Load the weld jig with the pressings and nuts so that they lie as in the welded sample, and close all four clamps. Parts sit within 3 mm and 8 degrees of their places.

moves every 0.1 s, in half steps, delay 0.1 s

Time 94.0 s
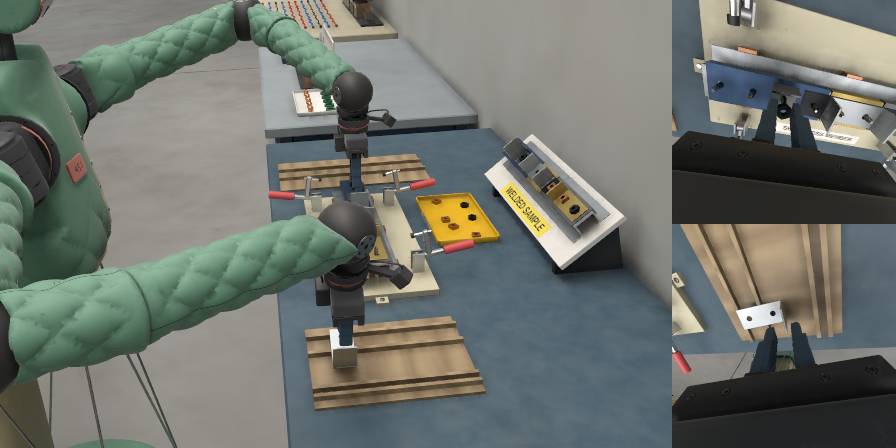C526 R498667494497597526508526404020e403601399 L506662641501600500511500401018e434582742

hold
hold
L502498502500498500500
L506498503
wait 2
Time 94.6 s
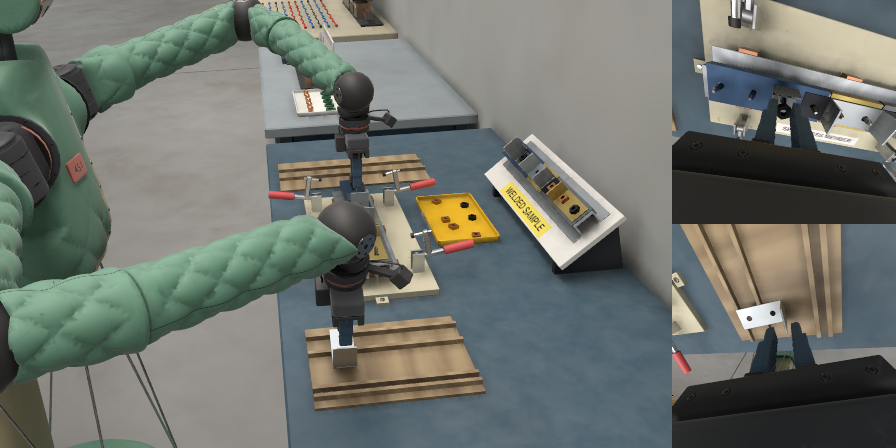C526 R498667494497597526508526404020e403601399 L507662641500600500512500401018e434582742

hold
L498498502498500496500
L498500502499500494500
L498500502501500492500
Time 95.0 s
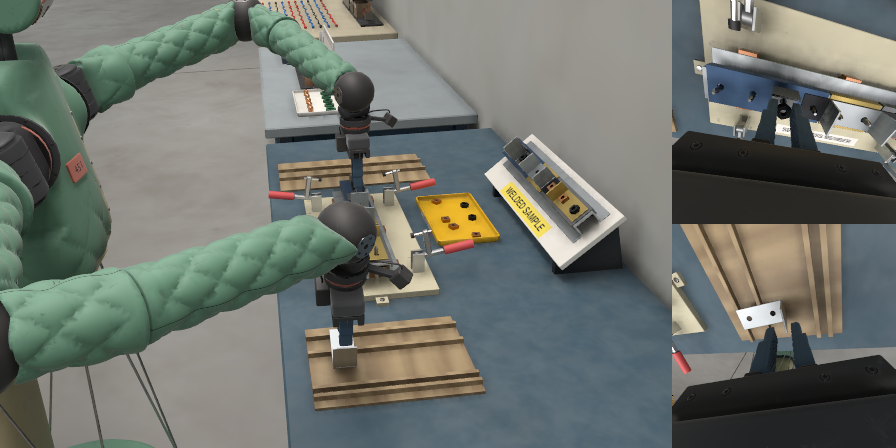C526 R498667494497597526508526404020e403601399 L507663641502600500512500401018e433583743

L500502502501500492500
L500510502
L498518502
L498520502
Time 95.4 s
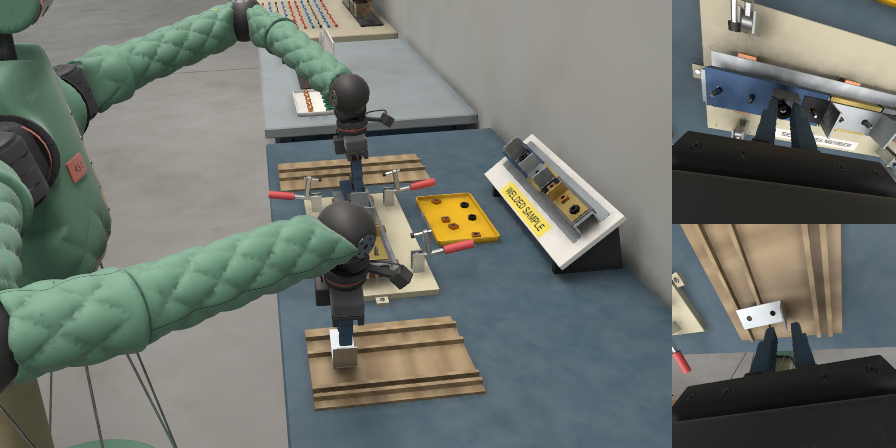C526 R498666494497597526508526404020e403601399 L507664641506600500512500401018e433583743

L500522504500500498510
L500514502500500498509e511506491
hold
hold
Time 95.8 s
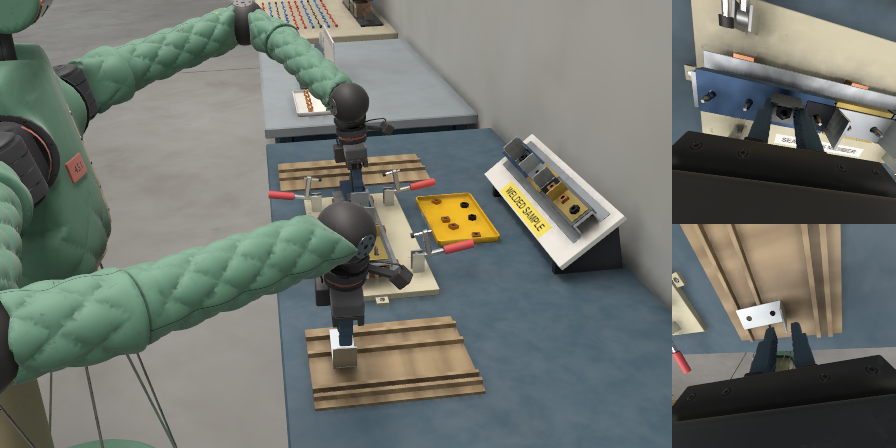C526 R498667494497597526508526404020e403600399 L507669641507600500512500401027e434584743

hold
hold
hold
hold
R497510506498502498500 L498482502
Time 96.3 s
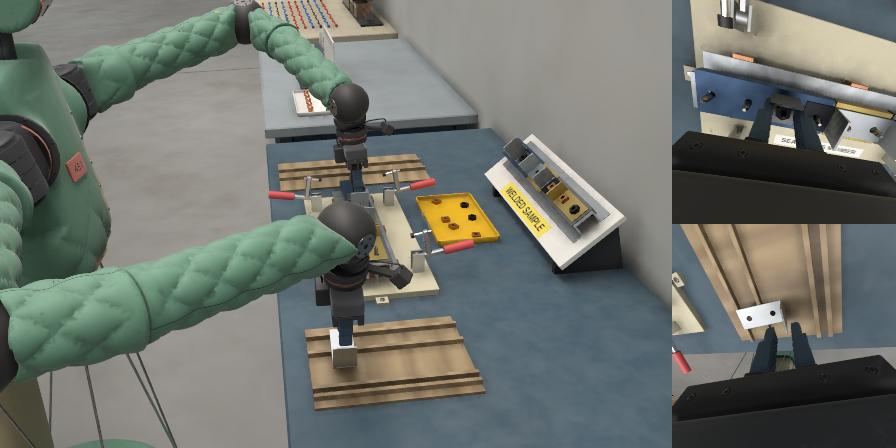C526 R498667494497597526508526404020e403600399 L507668641507600501512500401027e434584743

R495526509498502496500 L498462504
R494540513500502496500 L500440514
R496546516 L503432529500500502500e485478508
R496538514500500498500 L509448561e474486519
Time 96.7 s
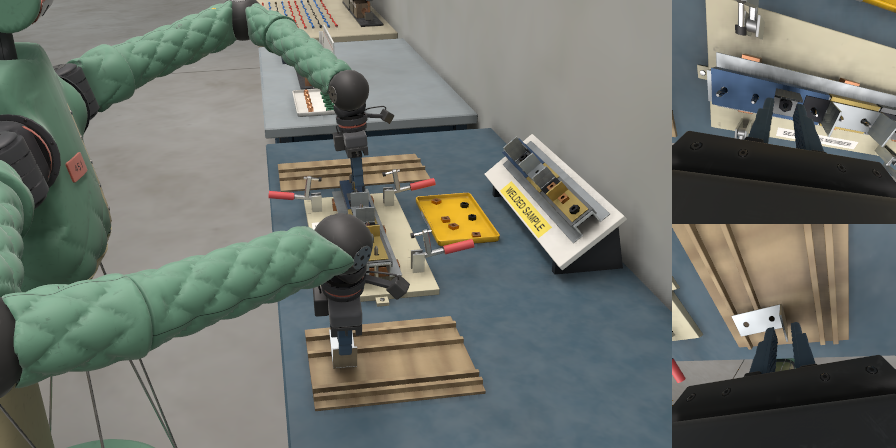C526 R498675496499597525508525404020e405602399 L507658644506600501512500401027e430580745

R497522508500500498481 L516472588e464500530
R497508506 L518484605500500502500e460508535
R498500504 L518488603e464514532
L520488603500500502500e466514528
